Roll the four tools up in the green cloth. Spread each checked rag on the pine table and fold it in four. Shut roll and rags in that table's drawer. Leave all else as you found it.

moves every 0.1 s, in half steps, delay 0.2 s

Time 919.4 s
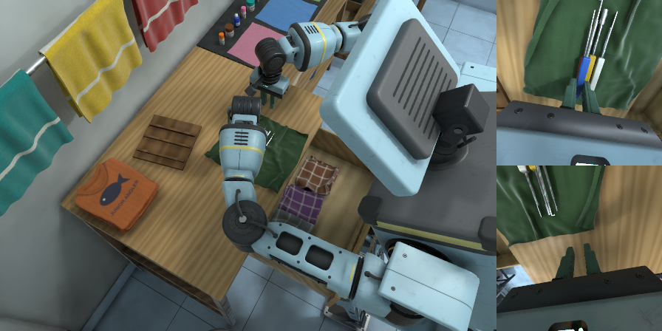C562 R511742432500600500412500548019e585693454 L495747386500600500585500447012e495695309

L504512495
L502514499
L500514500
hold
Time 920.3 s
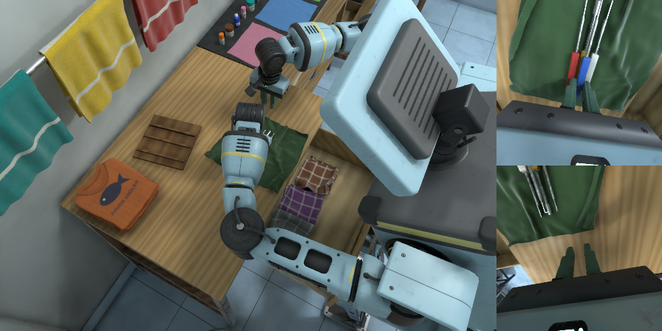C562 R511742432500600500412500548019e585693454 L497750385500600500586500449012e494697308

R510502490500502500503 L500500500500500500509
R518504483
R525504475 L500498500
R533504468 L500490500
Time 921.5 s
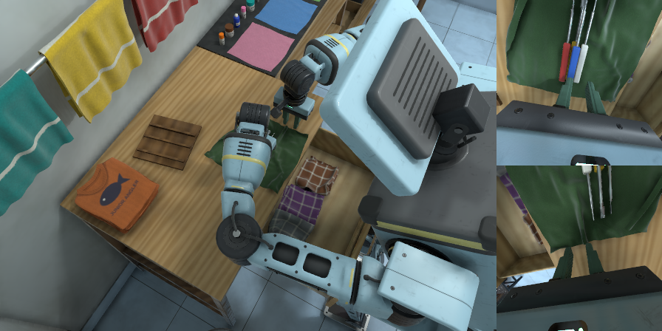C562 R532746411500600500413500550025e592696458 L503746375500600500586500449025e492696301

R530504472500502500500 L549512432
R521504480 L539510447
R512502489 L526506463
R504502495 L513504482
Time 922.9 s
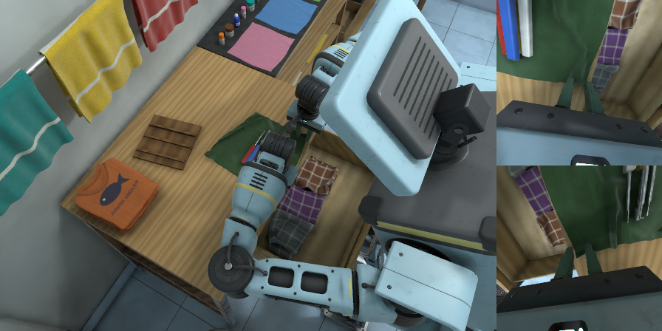C562 R538750405500600500414500551022e594699458 L515752360500600500586500449022e489701288

R504510498 L504508498500500500497
L502506499500500500508
hold
hold
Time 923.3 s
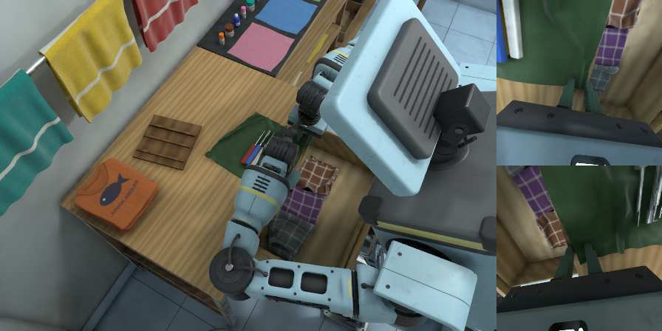C562 R539753404500600500414500551022e594701458 L516754360500600500586500449019e489702287

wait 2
R498502501499500498497 L498506501500500500497
R496502502 L496506502
R495504503500500500497 L495506503500500500497
R493504504500500500497 L493506504
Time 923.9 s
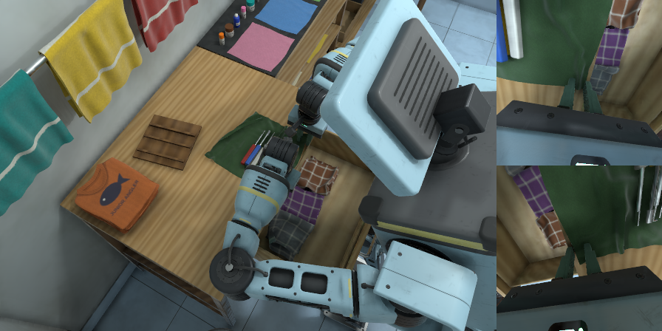C562 R539753404500600500414500551017e594701458 L516754360500600501586500449014e489702287

R496504505500500500497 L493506504500500500497
R496504505
R496504505500500500497 L494506501498500501497
hold
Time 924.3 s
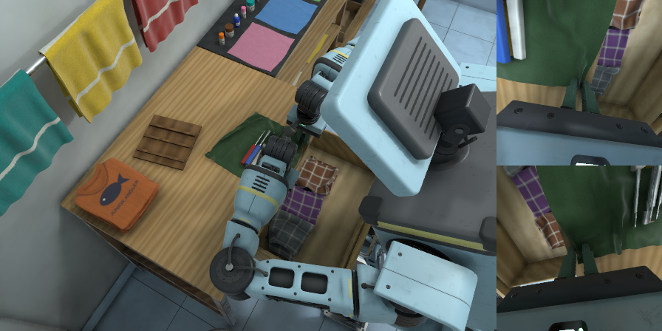C562 R538753404499600500414499551011e594701458 L515754361500600501586500449006e489702288

R496504502499500498497 L498506501500500500497
L498506501
R498504501500500500497
hold
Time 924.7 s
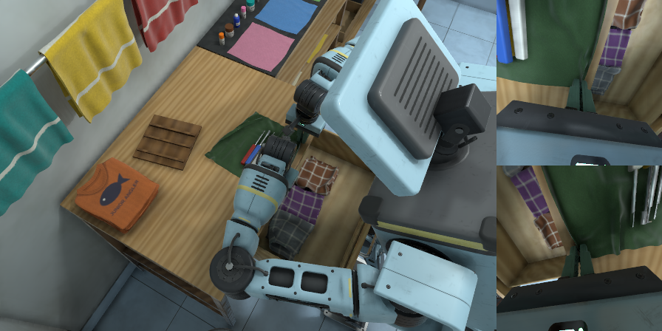C562 R537753405500600500414500551002e593701457 L515754361500600500586501449002e489702288

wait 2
R500502500 L498504501
L498502501
R500498500 L498498501
R498492501 L498494501
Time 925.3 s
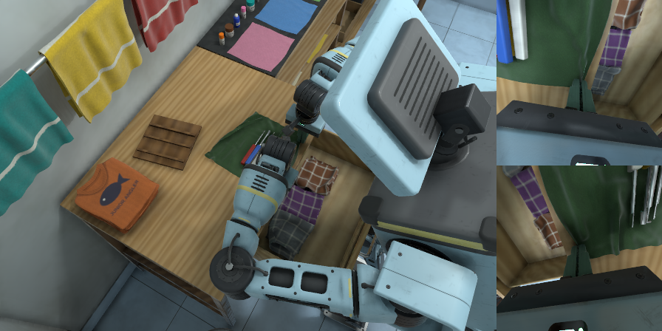C562 R537753405500600500414500551002e593701457 L514754361500600500586500449002e489702288

hold
hold
hold
R497488504 L494488501
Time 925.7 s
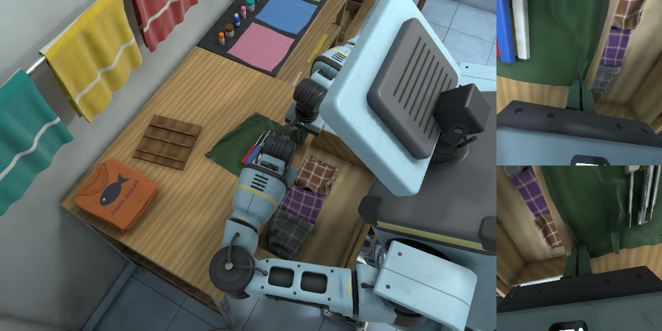C562 R537752405500600500414500551002e593700458 L514754361500600500586500449002e489701288

R492476507 L489474504
R487460509e491472500 L483458507
R481448511 L479446512
R468442520 L463436520
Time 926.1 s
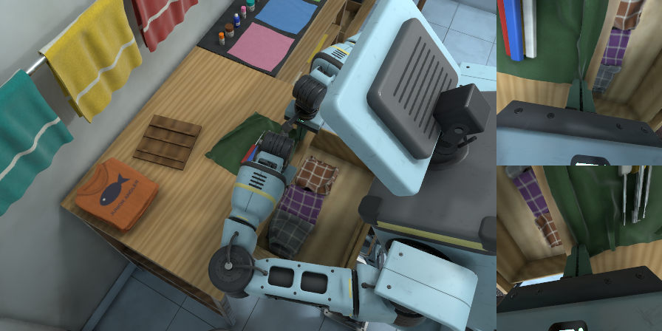C562 R536747406500600500414500551002e592697458 L512748362500600500586500449002e489699288

R452444529 L447438529e498456517
R438456536 L432452537
R430472543 L424470544
R433492541 L427490542
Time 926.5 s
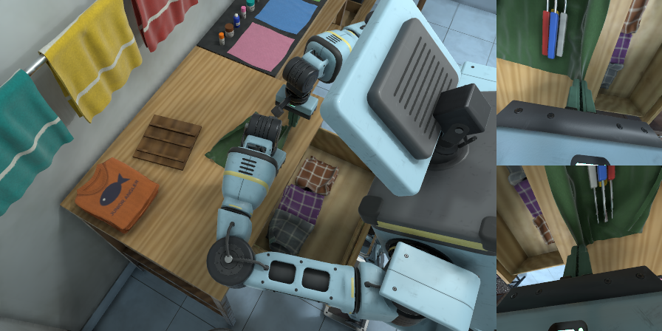C562 R526735412500600500414500551002e588691456 L501735368500600500586500449002e489690292

R443506533 L438508536
R457522526 L447522531
R468532520 L454534528
R480538513 L462542523
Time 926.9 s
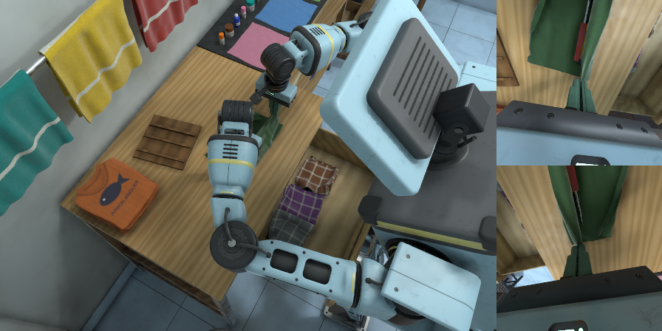C562 R513736419500600500414500551002e582691452 L487736376500600500586500449002e491690300

R490540508 L470546516
R496542502e499512498 L481546511
R498540501 L490542503
R500538500 L498538501500500500500
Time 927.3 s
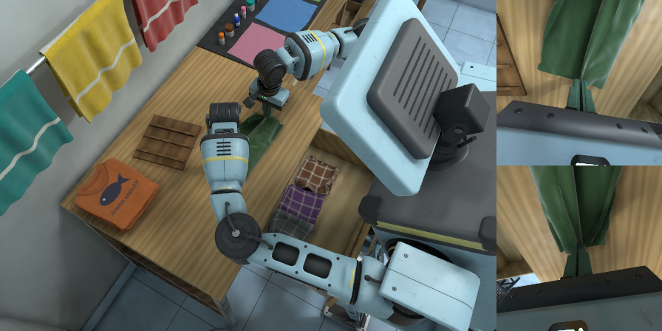C562 R510745421500600500414500551002e581694451 L480746380500600500586500449002e492694304

R501532502 L504530498e500508500
R499522503 L505522497
R495512503 L504514495
R491508505 L506510494
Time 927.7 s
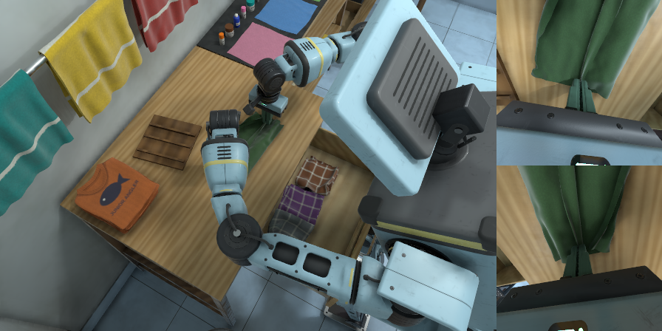C562 R510751422500600500414500551002e581697451 L481752380500600500586500449002e493696304

R489504506 L504508495
R493502504
L502502499
hold
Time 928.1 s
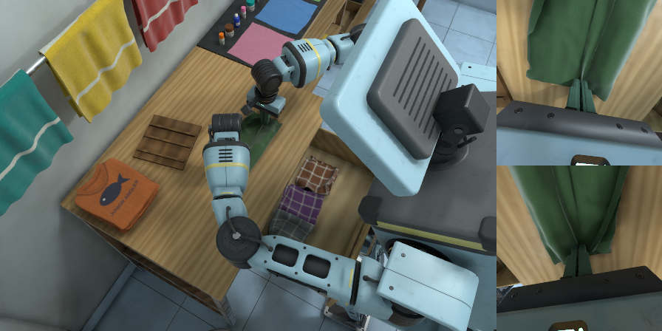C562 R508752422500600500414500551002e580697450 L482754379500600500586500449002e493697303

hold
R496502502505500509507 L496502502500500500507
R493504504509500513517 L493500504500500500514
R493504504 L494500506
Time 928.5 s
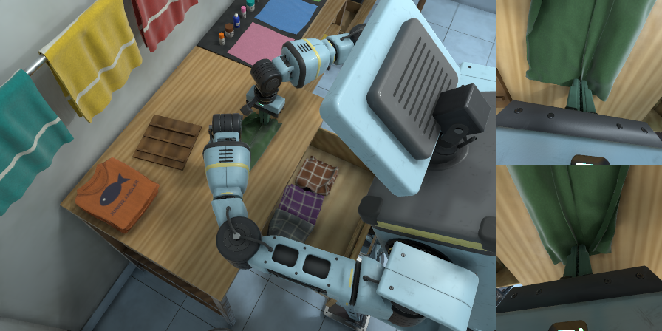C562 R507752423495600502414495551012e581698450 L481754379500600500586500449015e493697303

R490502503499500498513 L494496506500500500503
R487502505495500496500 L493488504
R488502507497500495511 L495476503500500500503
R489502508498500496500 L495472503
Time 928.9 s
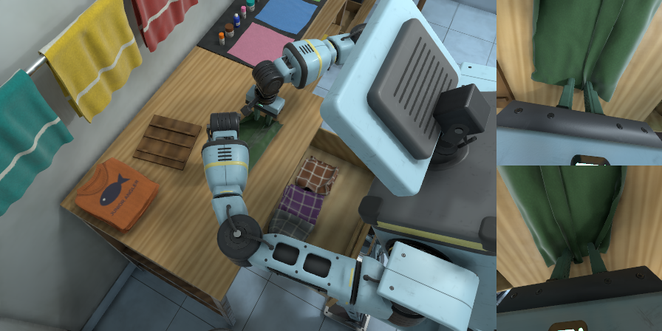C562 R505752424496600502414495551038e580698450 L480752380500600500586500449022e493697304

R489502506499500498512 L493474504
R488502507 L487484509
R488502507499500498512 L476494515500500500503
R488502507 L464500522
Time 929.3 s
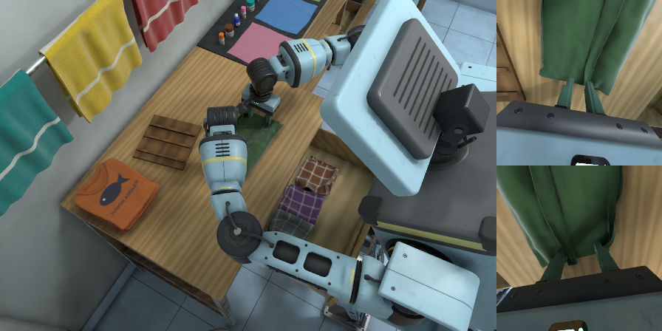C562 R503752425498600502414497551062e577697448 L478747382500600500586500449025e493694306

R488502507500500500512 L456502528
R486502508 L453502530
R488502507500500500512 L455502529500500500503
R489502508 L464502522
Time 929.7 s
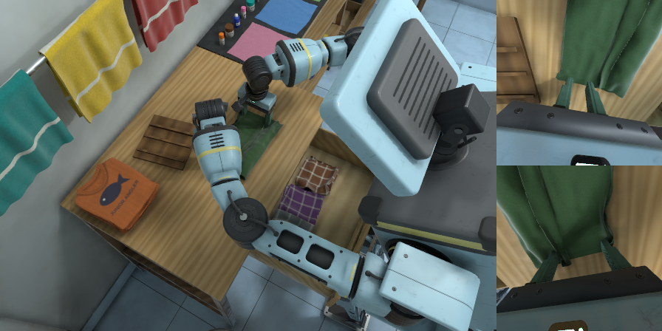C562 R500753427499600501414498551079e575697446 L469747387500600500586500449025e498692315

R488502507500500500510 L476502515
R488502507 L486502508
R489502506501500502507
R489500506
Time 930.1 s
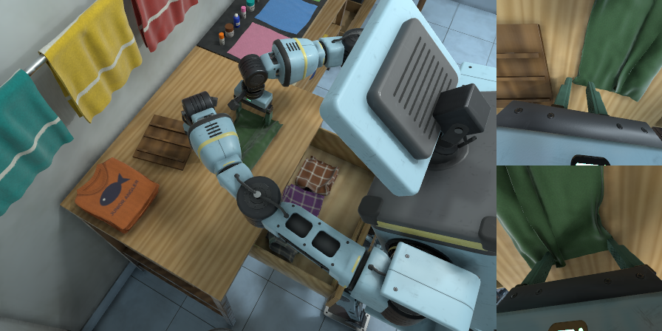C562 R498753428500600501414499551101e573697444 L464748390501600500586499449028e504691325

R491500505
R495502503 L500502500
hold
hold
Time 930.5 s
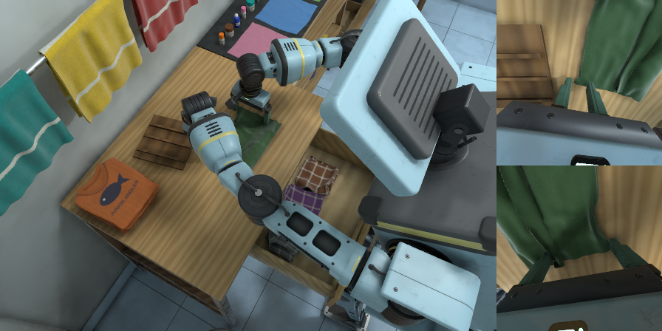C562 R496753429499600501414499551108e572697443 L463748390500600500586500449028e504691325

hold
R496494502499500498497
R495486503
R491488505497500499497 L497500499
R487494509 L497502499500500500497
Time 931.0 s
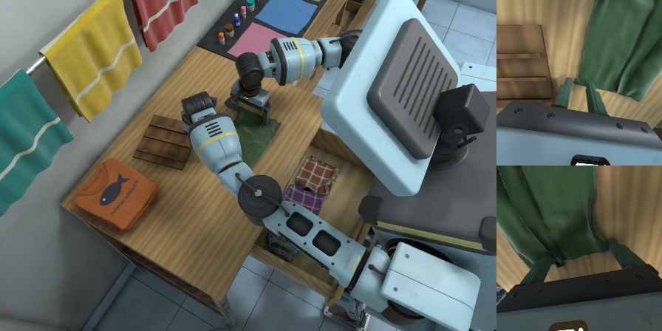C562 R496751429500600500414500551102e572696443 L463748390500600500586500449028e504691325

R482498512500500500497 L499502498
R479498512 L499502498
R477500512500500500497
R475500513 L500504500
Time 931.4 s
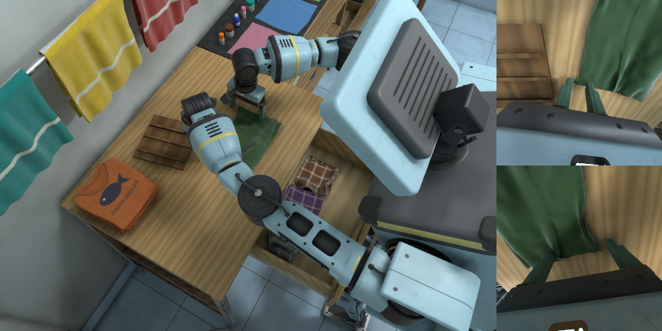C562 R492750432500600500414500551096e569695440 L463748390500600500586500449025e504691324

R478500514501500502497 L499508498
R482498512 L499510498
R487498509502500499497 L499514498
R489500506 L500518500
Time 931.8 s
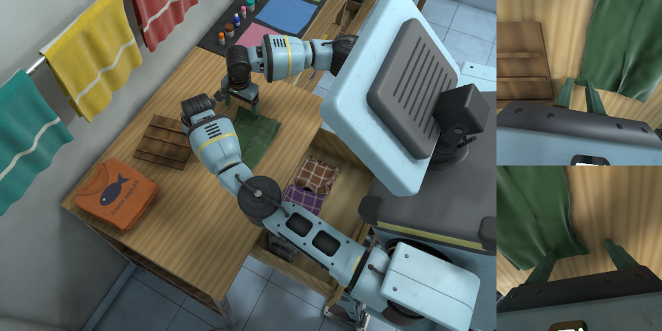C562 R487750435500600500414500551090e565695435 L463750390500600500586500449025e504692324

R495508503500500500497 L500518500
R500514500 L500518500
R503516501500500500497 L500514500
R500514500 L500510500
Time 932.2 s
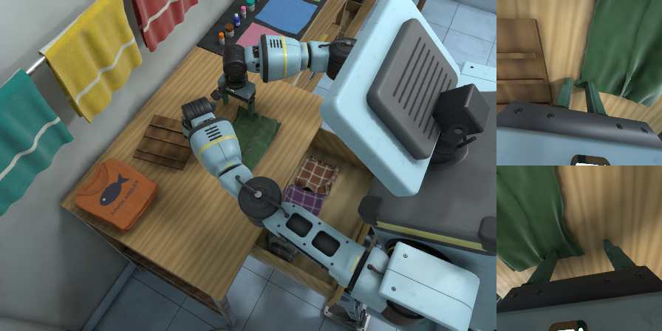C562 R486752435500600500414500551087e563695433 L463754390500600500586500449025e504694325

R500510500500500500497
hold
R500506500500500500497
hold
